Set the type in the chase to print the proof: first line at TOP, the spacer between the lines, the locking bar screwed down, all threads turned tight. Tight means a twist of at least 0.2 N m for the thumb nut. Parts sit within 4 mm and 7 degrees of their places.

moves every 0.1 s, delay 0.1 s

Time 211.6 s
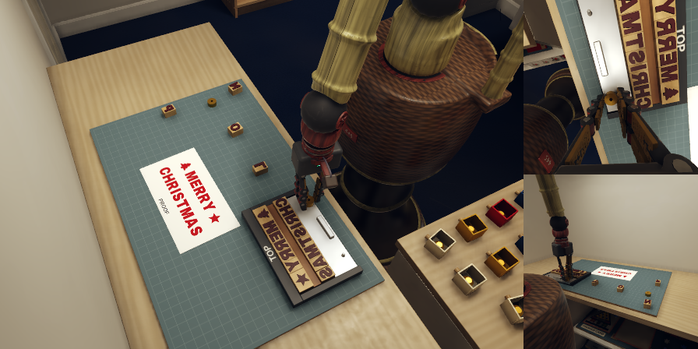C553 R526705388499600500402499482024e557544427

R501500501500546500500
R501500501499533500510
R501500501499518500500
hold
hold
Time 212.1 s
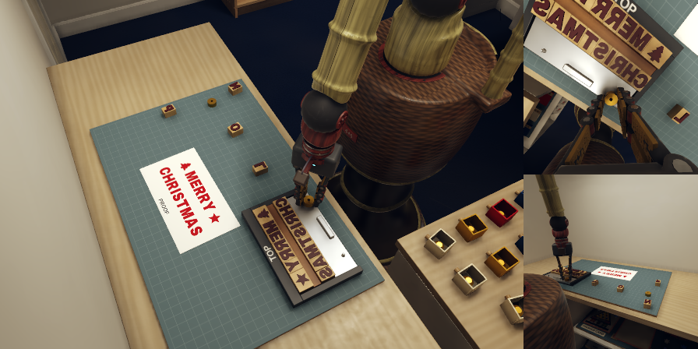C553 R526706388499600499409500542026e557544427

R500498501500500500500
hold
hold
hold
R500498501500489500500
R500498501500475500500
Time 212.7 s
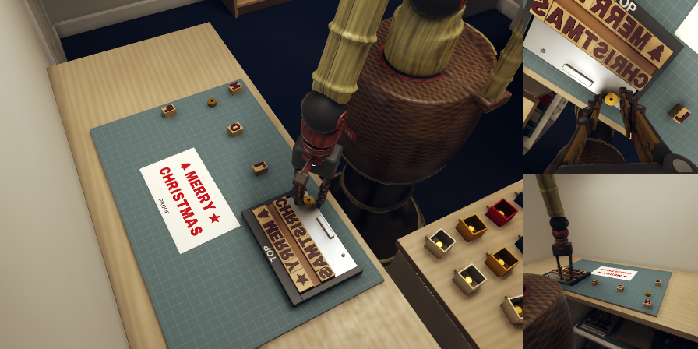C553 R526706388500600499409500541034e557544427

R500498501500461500500
R501499501500450500500
R501499501500445500500
R500499502500444500500
R500498502500444500500
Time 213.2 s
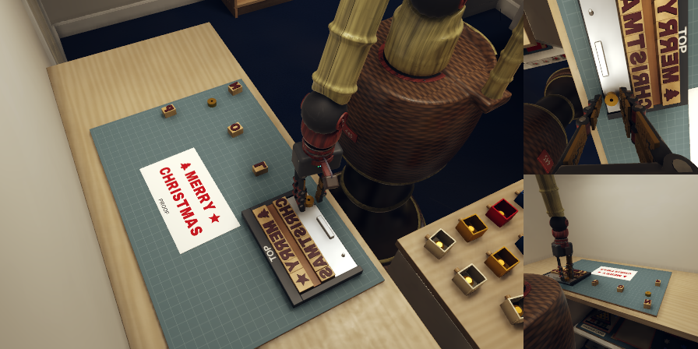C553 R526706388500600500408500462034e557544426

R500498501500443500500
R501498501500443500500
R500499501500444500500
R500499501500444500500
R500498501499444500500
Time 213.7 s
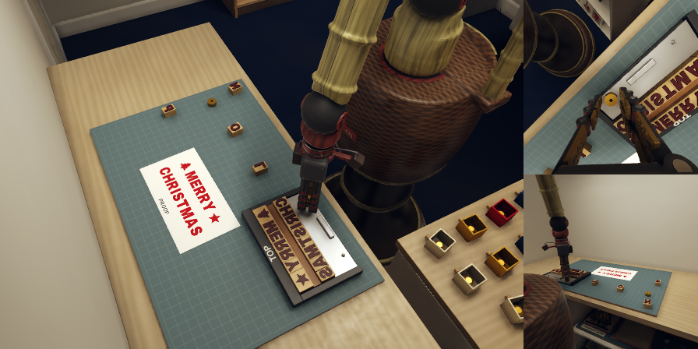C553 R526706388500600500485500401034e557544426

R501498501499443500500
R501498502500443500500
R500499502500444500500
R500499501500444500500
R500499501500444501500
